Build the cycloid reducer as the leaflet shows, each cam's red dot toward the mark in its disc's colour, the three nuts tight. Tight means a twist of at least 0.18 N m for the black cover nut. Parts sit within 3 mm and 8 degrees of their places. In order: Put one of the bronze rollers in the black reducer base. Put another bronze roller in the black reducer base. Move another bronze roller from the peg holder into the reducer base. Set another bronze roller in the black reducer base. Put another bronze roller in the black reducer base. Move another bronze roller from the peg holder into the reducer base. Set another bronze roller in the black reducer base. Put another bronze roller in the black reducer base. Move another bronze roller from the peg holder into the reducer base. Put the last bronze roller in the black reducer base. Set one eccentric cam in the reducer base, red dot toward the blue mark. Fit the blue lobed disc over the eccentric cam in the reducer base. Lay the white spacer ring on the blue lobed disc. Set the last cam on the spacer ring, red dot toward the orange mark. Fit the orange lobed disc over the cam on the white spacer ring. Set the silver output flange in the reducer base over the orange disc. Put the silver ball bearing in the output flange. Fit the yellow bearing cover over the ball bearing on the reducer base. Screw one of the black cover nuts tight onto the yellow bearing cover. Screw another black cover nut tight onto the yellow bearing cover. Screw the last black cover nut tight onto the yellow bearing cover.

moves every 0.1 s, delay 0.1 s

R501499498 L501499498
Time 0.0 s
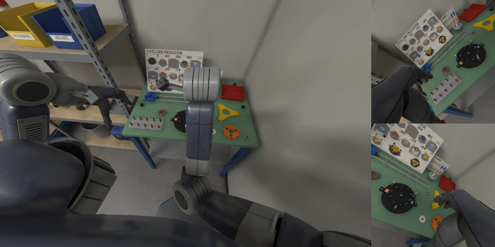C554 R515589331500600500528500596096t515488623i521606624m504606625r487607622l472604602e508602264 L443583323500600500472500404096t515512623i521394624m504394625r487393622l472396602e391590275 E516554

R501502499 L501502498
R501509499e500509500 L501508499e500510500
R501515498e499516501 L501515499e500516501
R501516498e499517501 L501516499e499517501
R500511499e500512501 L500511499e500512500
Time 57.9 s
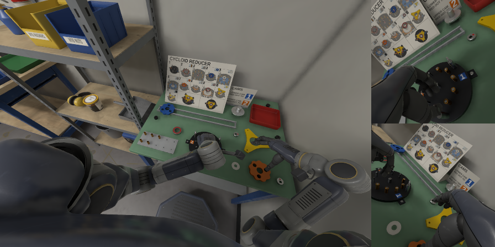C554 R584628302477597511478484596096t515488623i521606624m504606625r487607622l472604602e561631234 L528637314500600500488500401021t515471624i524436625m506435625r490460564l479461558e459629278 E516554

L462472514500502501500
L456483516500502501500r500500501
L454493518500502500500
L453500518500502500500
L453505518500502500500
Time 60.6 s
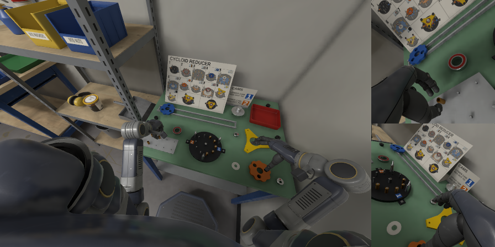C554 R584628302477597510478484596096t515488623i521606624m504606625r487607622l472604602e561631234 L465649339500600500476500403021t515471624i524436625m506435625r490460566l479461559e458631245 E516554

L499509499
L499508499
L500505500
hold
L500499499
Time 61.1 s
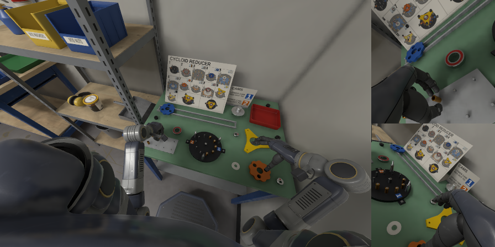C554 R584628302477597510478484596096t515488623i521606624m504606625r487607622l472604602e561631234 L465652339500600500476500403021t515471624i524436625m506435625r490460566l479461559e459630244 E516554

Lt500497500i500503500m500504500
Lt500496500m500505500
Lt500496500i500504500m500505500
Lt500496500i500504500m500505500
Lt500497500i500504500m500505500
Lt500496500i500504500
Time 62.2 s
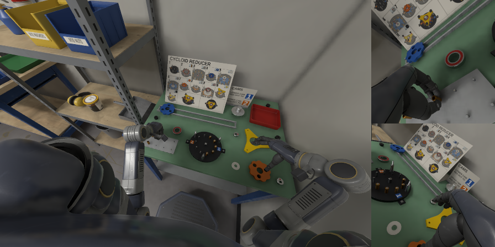C554 R584628302477597511478484596096t515488623i521606624m504606625r487607622l472604602e561631234 L465652339500600500476500403005t516463624i523444625m507443626r490460564l479461558e459630243 E516554

L499492499r500500497l501499497
L501485499m499507497r500500497
L507482496500502500500t499492498m500506497r500500497l500500498
L515481493500504500500t499492497i500502499r500500497l500500498
L527482488500506500500t499491497l500500498
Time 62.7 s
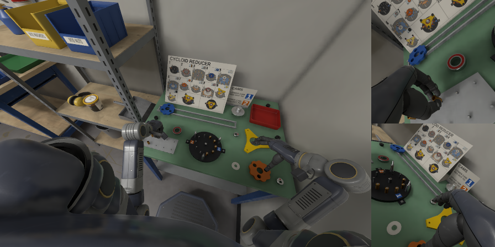C554 R584628302477597510478484596096t515488623i521606624m504606625r487607622l472604602e561631234 L467646338500600500474500403003t516463624i523445624m506445626r490460560l479460554e458631246 E516554

L538484483499508500500i499503499m500506497r500499498l500499498
L543487481499509500500
L544490481500510500500t499490497m500507497r499499499l500499499
L545493480500510500500i499504499r499499499l500499499
L545495480500510499500t499489496
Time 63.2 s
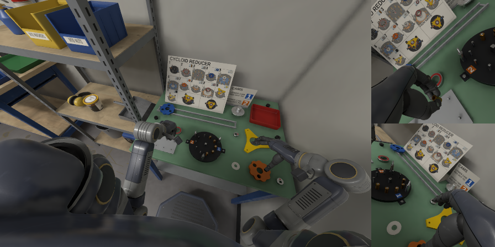C554 R584628302477597511478484596096t515488623i521606624m504606625r487607622l472604602e561631234 L486639330499600500461500408003t516463624i523445624m507444626r490459557l479459552e455631247 E516554

L545497480500510499500r500499499
L545499480500510500500r500499499
L544503480500510500500
L542507482500510499500
L533511486500508499500
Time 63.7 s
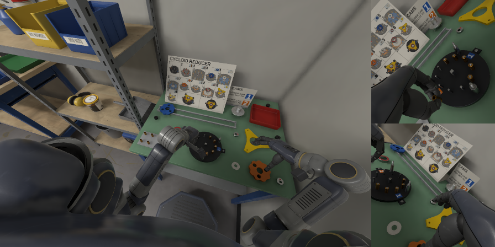C554 R584628302477597510478484596096t515488623i521606624m504606625r487607622l472604602e561631234 L514639319499600500442500418003t516462624i523445625m507444626r490458556l478458551e451632256 E516554

L521513490500505500500t498490497m499508496r500499500
L510508494
L502502498500501499500
hold
hold
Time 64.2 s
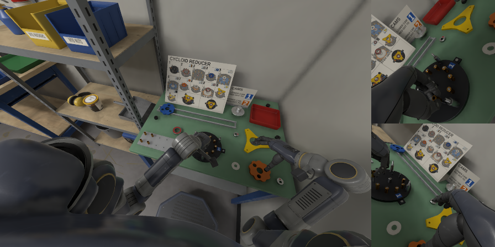C554 R584628302477597511478484596096t515488623i521606624m504606625r487607622l472604602e561631234 L522643315500600500437500422003t516463624i523445625m506445626r490457556l478458551e451632257 E516554

hold
Lt498491497i500502499m500507497
hold
L498500499m499506497
hold
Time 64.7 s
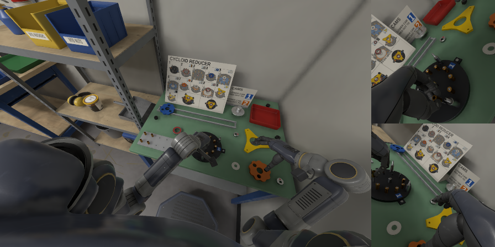C554 R584628302477597511478484596096t515488623i521606624m504606625r487607622l472604602e561631234 L522643315500600500437500422003t515463624i523445624m507444626r490457556l478458551e451632256 E516554

hold
hold
L500501500t498490496i499503499m500507496
L500503501
L500505500m500507497
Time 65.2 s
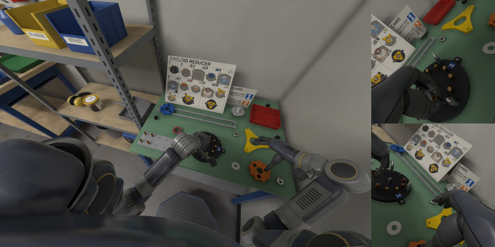C554 R584628302477597511478484596096t515488623i521606624m504606625r487607622l472604602e561631234 L522643316500600500437500422003t515462624i523445624m506445625r490457556l478458551e451632256 E516554

L499506499
L499508499
L499511499
L499512499500500500500
L499511499
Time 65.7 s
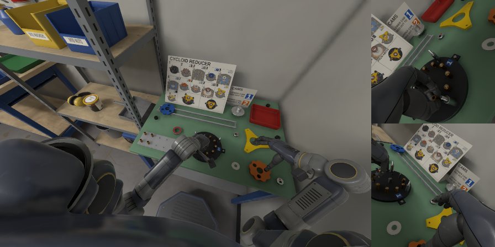C554 R584628302477597511478484596096t515488623i521606624m504606625r487607622l472604602e561631234 L522649316500600500437500422003t515462624i523445624m506445626r490457556l478458551e451631252 E516554

L499506499
hold
hold
Lt499493497m500506497
Lt500497499i500501500m500502499
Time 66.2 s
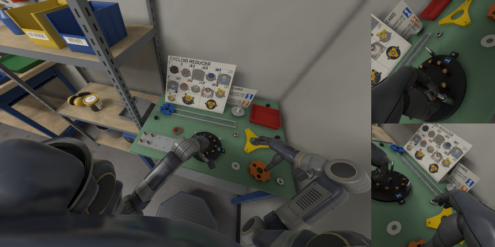C554 R584628302477597511478484596096t515488623i521606624m504606625r487607622l472604602e561631234 L522651316500600500437500422003t515463623i523445624m506445626r490457556l478458551e451631250 E516554

Lt500501500i500499500m500499500
Lt500502500i500498500m500498500
Lt500503500i500496500m500497500
Lt500504500i500495500m500496500
Li500495501m500494500r500502503l500501501
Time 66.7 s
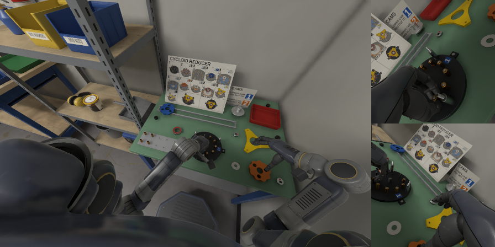C554 R584628302477597511478484596096t515488623i521606624m504606625r487607622l472604602e561631234 L522651316500600500437500422011t515466624i523441625m506441626r490457556l478458551e451631250 E516554

Lt500503501r500501503l501502505
Lr500502507l500501504
L500492500i500499500r500501505l500501503
L498484500t500502500i500497500m500499500r500500503l500500502
L491482501r500500502
